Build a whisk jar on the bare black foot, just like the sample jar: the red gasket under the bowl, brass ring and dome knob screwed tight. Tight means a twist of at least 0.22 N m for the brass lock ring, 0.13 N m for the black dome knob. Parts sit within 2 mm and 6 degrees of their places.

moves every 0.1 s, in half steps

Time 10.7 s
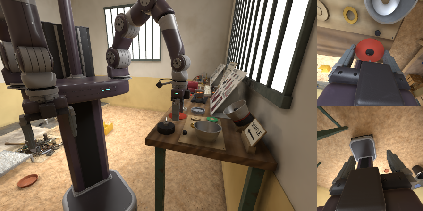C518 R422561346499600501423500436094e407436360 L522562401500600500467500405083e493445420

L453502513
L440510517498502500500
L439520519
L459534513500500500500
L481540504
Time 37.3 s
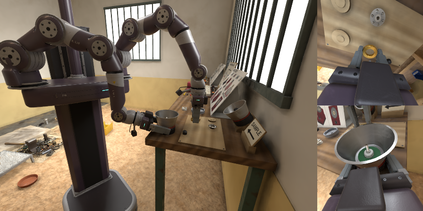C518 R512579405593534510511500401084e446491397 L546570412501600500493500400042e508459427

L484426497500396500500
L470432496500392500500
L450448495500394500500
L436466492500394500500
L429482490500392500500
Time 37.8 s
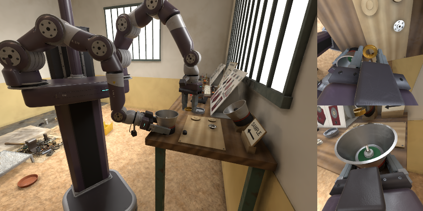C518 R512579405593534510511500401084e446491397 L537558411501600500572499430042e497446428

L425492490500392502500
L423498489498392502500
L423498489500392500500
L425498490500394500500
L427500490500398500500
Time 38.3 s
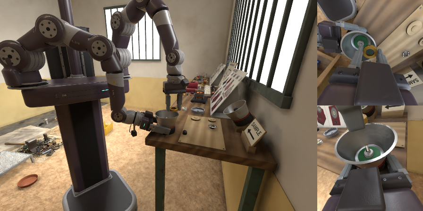C518 R512579405594534510511500401084e446491397 L516557408501600501596499528042e487440426

L434502492498416502500
L446506494500442502500
L468504496500468500500
hold
hold
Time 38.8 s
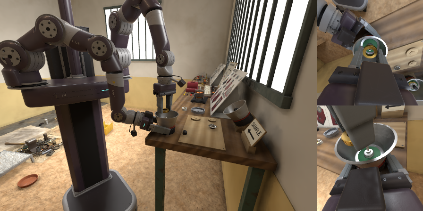C518 R512579405594534510511500401084e446491397 L507559407500600500579500561042e482439424

hold
hold
L505512493
L513526486
L510540488
L505544493
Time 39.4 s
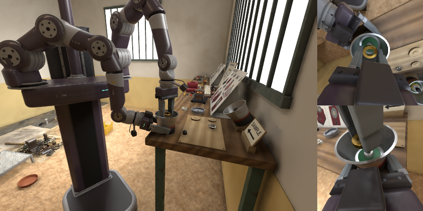C518 R512579405593534510511500401084e446491397 L509564405500600501579500561042e486443421

L498540498498500500500
L496528499
L498514500
hold
hold
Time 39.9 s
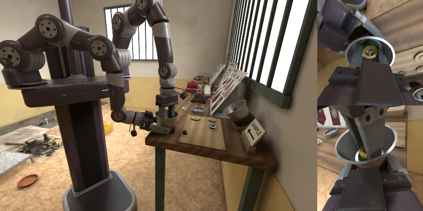C518 R512579405593534510511500401084e446491397 L510571404500600500579500561042e490448419

hold
L498498502500506500500
L498498500500518500500
L498500500500534500500
L498500500500552500500
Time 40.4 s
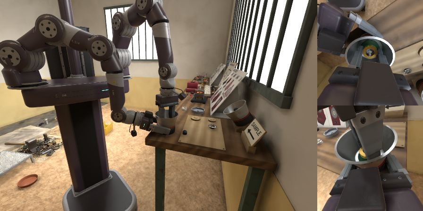C518 R512579405593534510511500401084e446491397 L510571405500600500589500546042e490448419

L496498501500574500500
L498498502500594500500
L498500500500608500500
L498500500500614500500
L498500500500616500500
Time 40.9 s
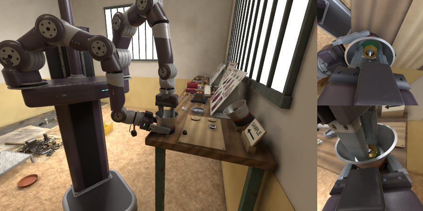C518 R512579405594534510511500401084e446491397 L510571405500600500591500459042e490449418

L498498500500614500500
L498498500500614500500
L498498500500614500500
L498500500500614500500
L498500500498614500500
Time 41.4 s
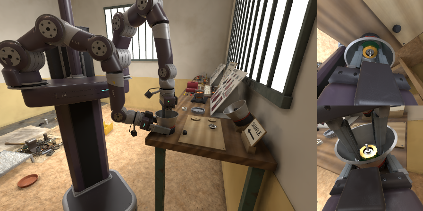C518 R512579404594534510511500401084e446491397 L510572405500600500512500401042e491449418

L498500500500616500500
L498500500500616500500
L498500500500614500500
L498500500500614500500
L498500500500614500500
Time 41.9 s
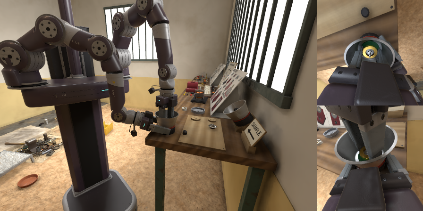C518 R512579404594534510511500401084e446491397 L510572405500600500420500440042e491449418

L498502500500614500500
L498502500500614500500
L498502500500614500500
L498502500500614500500
L498502500500616500500
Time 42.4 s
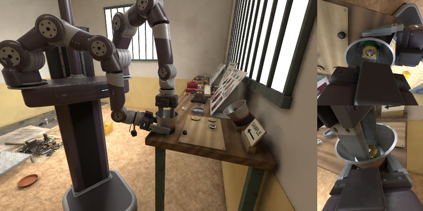C518 R512579404594534510511500401084e446491397 L510572405500600500407500538042e491449418

L498502500500616500500
L498502500500614500500
L498502500500614500500
L496502499500614500500
L496504499500614500500
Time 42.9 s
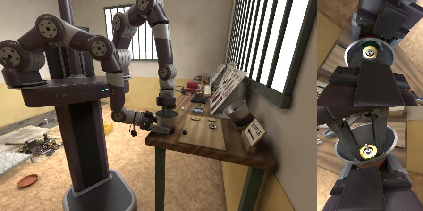C518 R512579404594534510511500401084e446491397 L510572404500600500485500599042e491449418

L498504502502616500500
L498504502502590500500
L498502502500546500500
hold
hold
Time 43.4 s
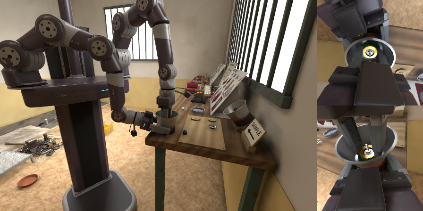C518 R512579404594534510511500401084e446491397 L510572404500600500536500593042e491449418

hold
L498500500500496500514
L496500501500484500505
L496500501500446500500
L498498502500408500500
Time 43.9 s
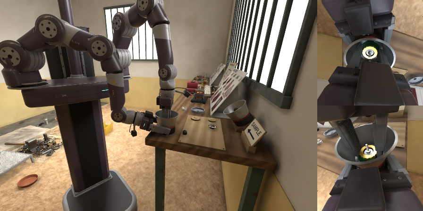C518 R512579405593534510511500401084e446491397 L510572405500600500512500599047e491449418

L498498500500390500500
L496498499500388500500
L496498499500386500500
L498496502502386500500
L498496502502386500500
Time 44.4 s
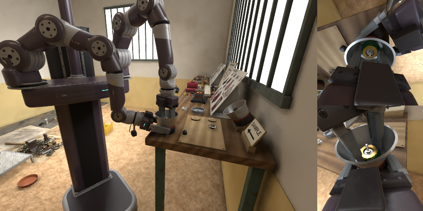C518 R512579405593534510511500401084e446491397 L510572405499600500422500562047e491449418

L498498500500386500500
L498498500500386498500
L498498500500386500500
L498498500500386500500
L498498500500386500500
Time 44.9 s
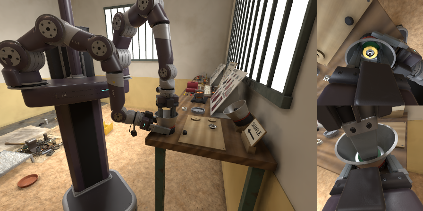C518 R512579405593534510511500401084e446491397 L510572405500600500406500466047e491449418

L496498501500388500500
L496498501500386500500
L498498500500386500500
L498498500500386500500
L498496500500386500500
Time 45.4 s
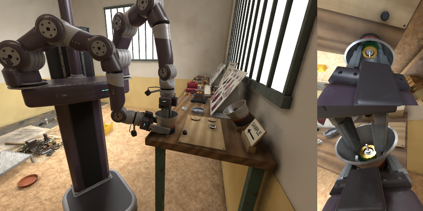C518 R512579405593534510511500401084e446491397 L510572405500600500481500402047e491449418

L498496500500386500500
L498498500500386500500
L498498502500386498500
L498498502500386498500
L496498499500388500500
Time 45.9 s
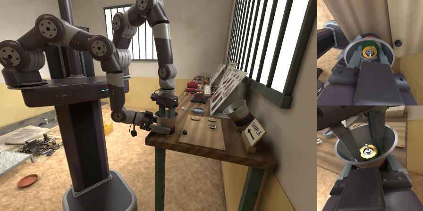C518 R512579405594534510511500401084e446491397 L510572405500600500574500432047e491449418

L496498499500386500500
L498498500500386500500
L498496500500386498500
L498496502500386498500
L498498502500388500500
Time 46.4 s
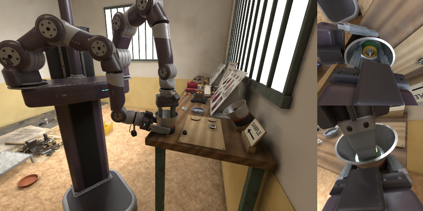C518 R512579405593534510511500401084e446491397 L510571405500600501596500528047e491449418

L498498500498394500483
L498498500500436500500
L498498500500488498500
L498498500500546498500
L498498500500590500500
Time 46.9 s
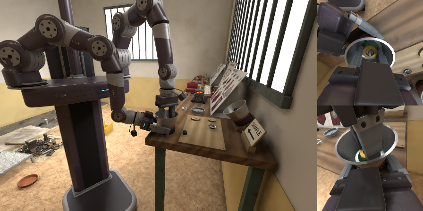C518 R512579405594534510511500401084e446491397 L510571405500600500586500551042e491449418

L498498500500610500500
L498498500500614500500
L498498500500614500500
L498498500500612500500
L498498500500614500500
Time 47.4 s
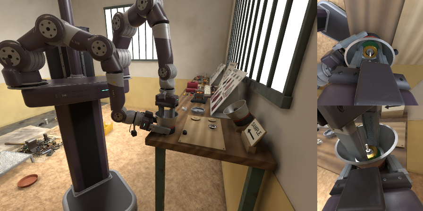C518 R512579405594534510511500401084e446491397 L510572405500600500584500446042e491449418

L498498500500614500500
L498498500500612500500
L498498500500612500500
L498498500500614500500
L498498500500614500500
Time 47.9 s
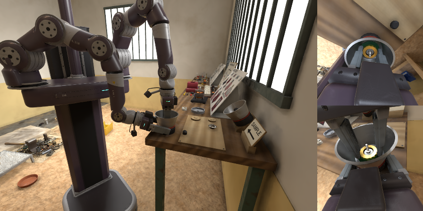C518 R512579404594534510511500401084e446491397 L510572405500600500497500400042e491449418

L498498500500614500500
L498498500500614500500
L498498500500614500500
L498498500500612500500
L498498500500614500500
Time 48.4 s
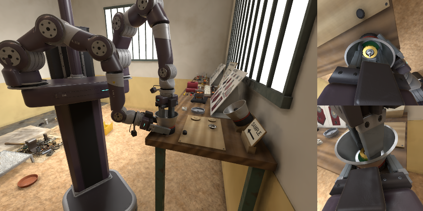C518 R512579404594534510511500401084e446491397 L510572405500600500413500450042e491449418

L498498500500614500500
L498498500500614500500
L498498500500612500500
L498498500500612500500
L498498500500614500500
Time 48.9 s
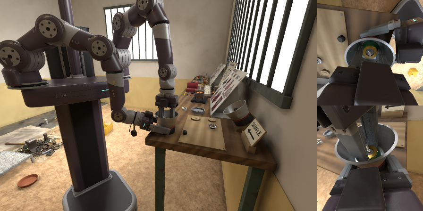C518 R512579404593534510511500401084e446491397 L510572405500600500412500548042e491449418

L498498500500614500500
L498498500500612500500
L498498500500614500500
L498498502500612500500
L498498502500612500500
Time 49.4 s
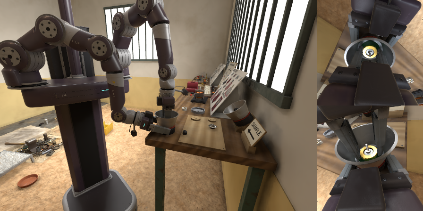C518 R512579404593534510511500401084e446491397 L510572405500600500495500600042e491449418

L498498502500606500500
L498498500500568500500
L498498500500528500500
hold
hold
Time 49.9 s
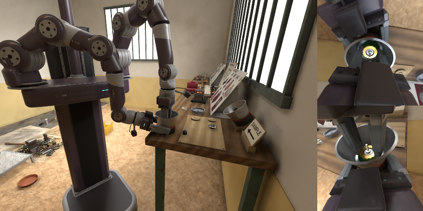C518 R512579405594534510511500401084e446491397 L510572405499600500535500594042e491449418

L498498500500496500514
L498498500500484498505
L498498502500448500500
L496498501500410500500
L498498502500392500500
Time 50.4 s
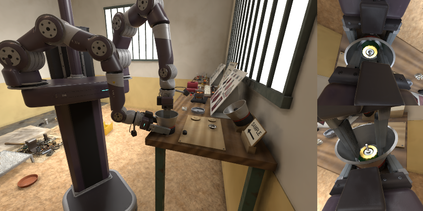C518 R512579405593534510511500401084e446491397 L510572405500600500491500600047e491449418

L496498499500386500500
L498498500500386500500
L498498500500386500500
L498498502502388500500
L498498502502386500500
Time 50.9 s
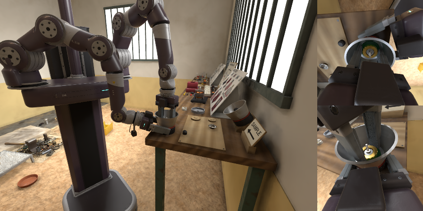C518 R512579405594534510511500401084e446491397 L510572405499600500410500544047e491449418

L498498500500386500500
L496498499500386500500
L496498499500388500500
L498498500500388500500
L498498500500386500500
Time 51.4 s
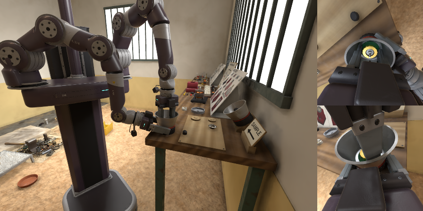C518 R512579405594534510511500401084e446491397 L510572404500600500415500447047e491449418

L498498502500386500500
L498498502500386498500
L498498500500386498500
L498498500500386500500
L498498500500386500500
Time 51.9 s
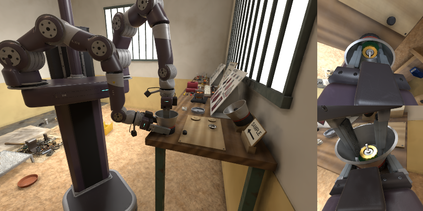C518 R512579405594534510511500401084e446491397 L510572405500600500502500400047e491449418

L498498500500386500500
L496498499500388500500
L496498501500388500500
L498498502500386498500
L498498500500386498500
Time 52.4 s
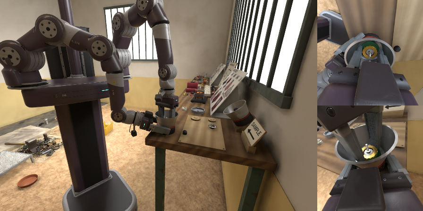C518 R512579405594534510511500401084e446491397 L510572405500600501587500450047e491449418

L498498500498386500500
L498498500498386500500
L498498502500386500500
L496498499500386500500
L498498500500396498484
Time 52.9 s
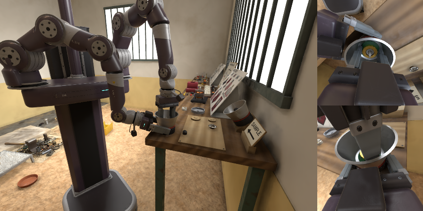C518 R512579405594534510511500401084e446491397 L510572404500600500588500548043e491449418

L498498500500438498500
L498498502500488500500
L498498502500546500500
L498498502500590500500
L498498500500610500500
